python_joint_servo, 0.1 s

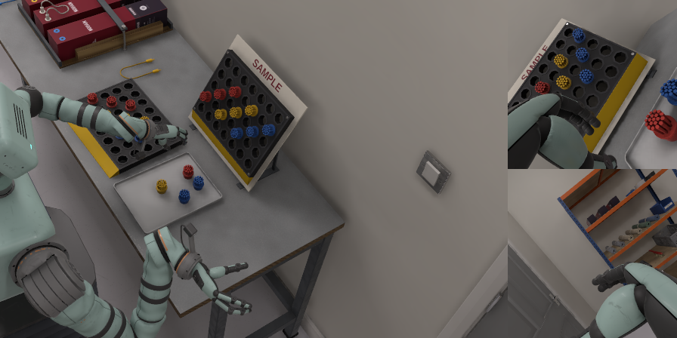R joints 23 17 5 144 82 123 -114, 386 -423 1234, 89 -45 -8, -46 -89 0, 81, tips 13 -10 103, 18 89 104, 3 90 105. L joints 34 50 -45 98 24 -54 67, 568 243 908, 36 6 -93, -92 18 -35, 37, tips 13 -14 105, 20 -64 105, 6 -64 106. Torso joints 318. Base. Camera -73 -952 2491, 40 49 -78, 85 -52 11
right.servo_j([0.405, 0.300, 0.090, 2.508, 1.426, 2.140, -1.996])
right.gripper.move(0.081)
right.move_thumb(0.013, -0.010, 0.103)
right.move_index(0.018, 0.089, 0.104)
right.move_middle(0.003, 0.090, 0.105)
left.servo_j([0.593, 0.878, -0.785, 1.716, 0.416, -0.939, 1.163])
left.gripper.move(0.037)
left.move_thumb(0.013, -0.014, 0.105)
left.move_index(0.020, -0.064, 0.105)
left.move_middle(0.006, -0.064, 0.106)
torso.move(0.318)
base.move(0.000, 0.000, 0.000)

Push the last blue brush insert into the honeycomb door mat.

right.servo_j([0.403, 0.301, 0.089, 2.508, 1.428, 2.139, -1.993])
left.servo_j([0.732, 0.777, -0.856, 1.641, 0.642, -1.083, 1.160])
